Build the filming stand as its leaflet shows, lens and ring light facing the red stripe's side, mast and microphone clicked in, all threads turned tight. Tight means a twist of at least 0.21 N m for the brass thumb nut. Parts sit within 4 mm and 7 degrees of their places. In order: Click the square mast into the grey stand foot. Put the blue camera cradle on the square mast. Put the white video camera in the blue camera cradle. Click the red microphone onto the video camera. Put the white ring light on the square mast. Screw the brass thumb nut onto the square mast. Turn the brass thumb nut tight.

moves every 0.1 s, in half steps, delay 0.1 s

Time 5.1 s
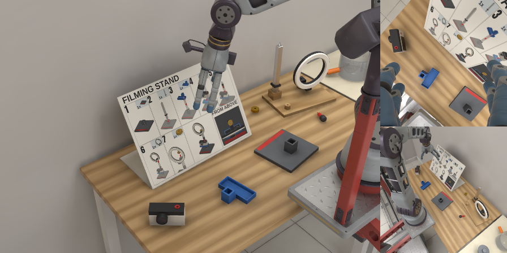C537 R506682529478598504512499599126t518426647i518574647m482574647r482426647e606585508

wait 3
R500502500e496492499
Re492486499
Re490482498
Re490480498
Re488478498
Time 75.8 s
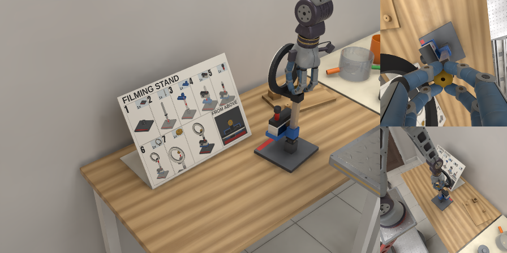C537 R576695552496600504530505405000t519492645i518508644m482508645r482491645e605547519

R502500500497614506500
R500500500497616506500
R500500500495616505500
R502500500495616507500
R502502500495616507500
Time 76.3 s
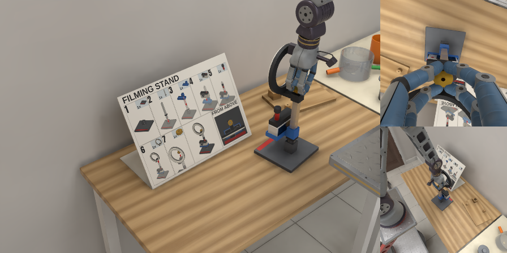C537 R576695552495600505433501425000t519492645i518507644m482508645r482491645e605546519

R502500500495616507500t499505498i500491496m500490495r500509496
R500500500493618507500i500492497m500490496
R500500500493618507500t499504499r500508497
R502500500493616505500
R502502498495616505500r500507497
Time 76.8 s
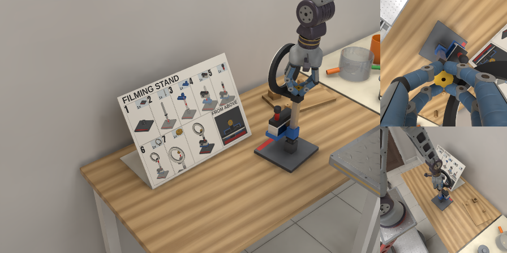C537 R576695552494600505404493526000t519492645i518508645m482508645r482492645e606546519

R500502498495616505500t499503498i500493497m500491496r500505498
R500500500493608505500t499502499i500494498m500493497r500503499
R500502500495568503500t499501499i500496498m500494497r500502499
R502502498500524502500t500502499i500495498m500494498
Rt500503499r500504499
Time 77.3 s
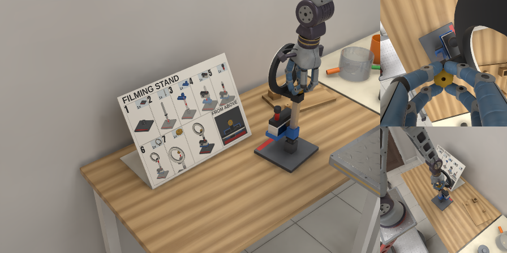C537 R576695552495600505467493594001t519491645i518508645m482508645r482491645e605546519

Rt500505498i500492496m500491496r500506498
R500500500500500500500i500491496m500490496
Rt499505498i500490496m500489496r500506498
Rm500490496
hold
R500500500
hold
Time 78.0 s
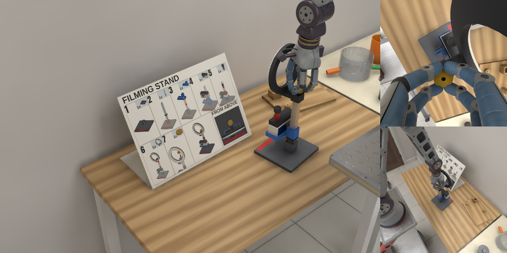C537 R576695552495600506467493594000t519492645i518508645m482508645r482491645e605546519

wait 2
Rm500491496
R500500500500498500500t500503499i500496498m500496498r500503499
R500502498500494500500t500499500i500501500m500500501r500500501
R500502498500484500500m500501500r500499500
R500500500500470500500t500499500
R500500500503434496500t500498500i500500499m500501499r500499499
R500500500507400495500t500498500i500500499m500502500r500498500
